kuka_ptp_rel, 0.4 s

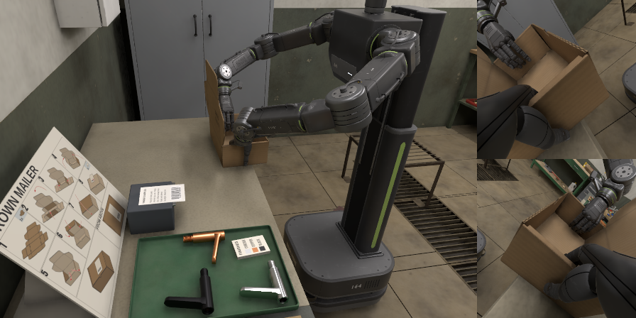R joints 64 41 -82 84 104 -57 -61, 506 -124 837, 0 0 -100, -2 100 0, 24, tips 17 36 104, 21 74 108, 3 72 105, -11 78 103, -23 85 87. L joints 71 42 -96 87 105 -48 -55, 493 126 815, -2 7 -100, -4 100 7, 5, tips 14 -30 105, 17 -47 104, 4 -48 104, -10 -49 102, -24 -46 92. Torso joints 725. Base. Camera 704 1085 1398, -17 -85 -51, -98 18 2

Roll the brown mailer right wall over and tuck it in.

R: GRIP(9.0)
R: SET_thumb({thumb_x -1.3, thumb_y -3.7, thumb_z 1.2})
R: SET_index({index_x -0.1, index_y -3.7, index_z 0.1})
R: SET_ring({ring_x -2.2, ring_y -7.3, ring_z 0.0})
L: GRIP(0.4)
